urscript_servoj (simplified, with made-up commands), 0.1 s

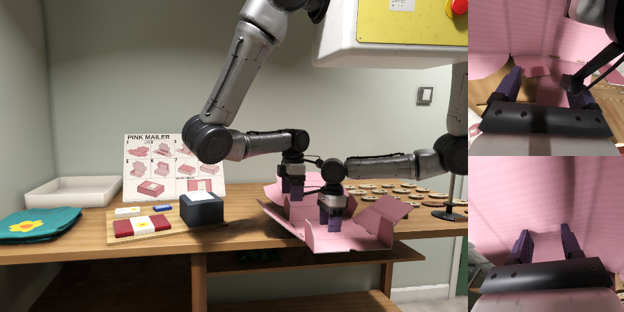R joints 5 11 -67 91 9 -83 -24, 217 12 15, 0 0 -100, 100 1 0, 50. L joints 7 30 -57 114 22 -92 -29, 269 124 104, 0 0 -100, -100 -1 0, 80. Torso joints 552. Base. Camera -626 418 366, 98 -11 -15, -11 -99 1
right: servoj([0.0811, 0.1890, -1.1673, 1.5861, 0.1506, -1.4446, -0.4266])
right: rq_move(120)
left: servoj([0.1229, 0.5323, -1.0011, 1.9922, 0.3841, -1.5971, -0.5073])
left: rq_move(37)
set_torso([0.552])
set_base([0.000, 0.000, 0.0000])

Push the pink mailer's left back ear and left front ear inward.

right: servoj([0.0789, 0.1851, -1.1689, 1.5614, 0.1486, -1.4244, -0.4264])
right: rq_move(119)
left: servoj([0.0912, 0.5497, -1.0127, 2.0410, 0.3616, -1.6095, -0.4816])
